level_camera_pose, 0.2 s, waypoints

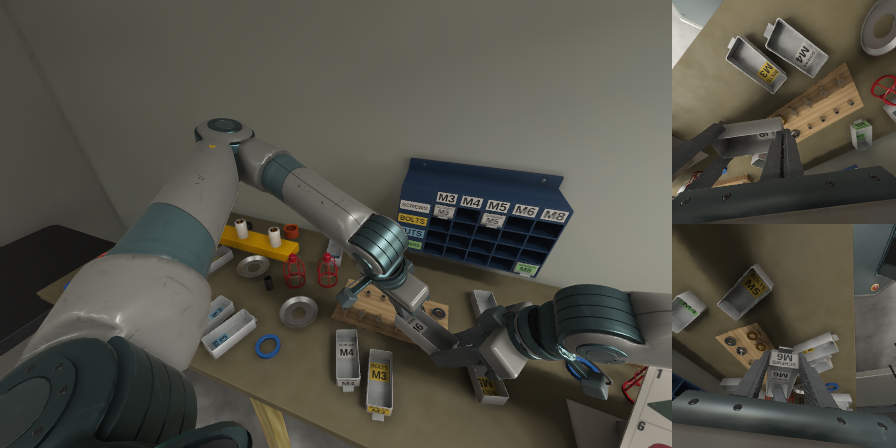R 216 492 292, -32 86 39, -78 -1 -63, 51. L 145 482 378, 32 91 26, -63 0 78, 2. Base. Head 38 34. Camera 630, 0 56 83, 100 0 0
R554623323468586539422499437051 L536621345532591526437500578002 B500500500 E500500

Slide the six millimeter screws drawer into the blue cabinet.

R554623323468586539422499437040 L536621345532591526437500578018
